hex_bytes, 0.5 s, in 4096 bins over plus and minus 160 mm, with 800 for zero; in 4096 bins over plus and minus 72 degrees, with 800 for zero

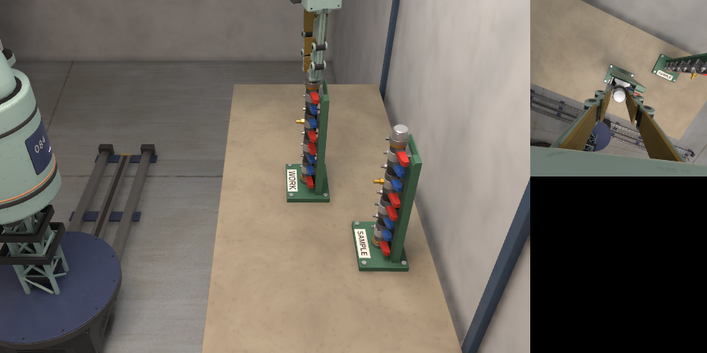R 114 599 1170, 0 100 0, 25 0 -97, 39. Base. Camera 977, 0 63 78, 100 1 0

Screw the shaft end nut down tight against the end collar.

80B7FF7FA800800572C7B800800800
